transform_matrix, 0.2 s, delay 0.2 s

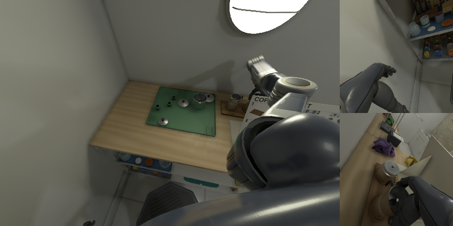R 342 -728 911, -1 -1 -100, -87 -50 1, 66, tips 8 5 123, 26 86 126, 7 87 125, -10 44 56, -22 42 51. L 140 363 602, 0 0 -100, -100 -10 0, 96, tips 15 12 123, 21 -106 124, 4 -106 125, -13 -107 122, -28 -104 102. Base. Camera 99 -32 1455, 55 -25 -80, -41 -91 0
right matrix: 0.501 -0.865 -0.007 0.342 -0.865 -0.501 -0.008 -0.728 0.004 0.010 -1.000 0.911; gripper: 0.066; thumb: 0.008 0.005 0.123; index: 0.026 0.086 0.126; middle: 0.007 0.087 0.125; ring: -0.010 0.044 0.056; little: -0.022 0.042 0.051
left matrix: 0.098 -0.995 0.002 0.140 -0.995 -0.098 -0.003 0.363 0.003 -0.002 -1.000 0.602; gripper: 0.096; thumb: 0.015 0.012 0.123; index: 0.021 -0.106 0.124; middle: 0.004 -0.106 0.125; ring: -0.013 -0.107 0.122; little: -0.028 -0.104 0.102
base: 0.000 0.000 0.000

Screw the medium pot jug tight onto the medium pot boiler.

right matrix: 0.500 -0.866 -0.004 0.342 -0.866 -0.500 -0.007 -0.727 0.004 0.007 -1.000 0.911; gripper: 0.092; thumb: 0.013 -0.008 0.124; index: 0.024 0.099 0.126; middle: 0.006 0.102 0.125; ring: -0.010 0.043 0.059; little: -0.022 0.041 0.054
left matrix: 0.098 -0.995 0.002 0.140 -0.995 -0.098 -0.003 0.363 0.004 -0.002 -1.000 0.601
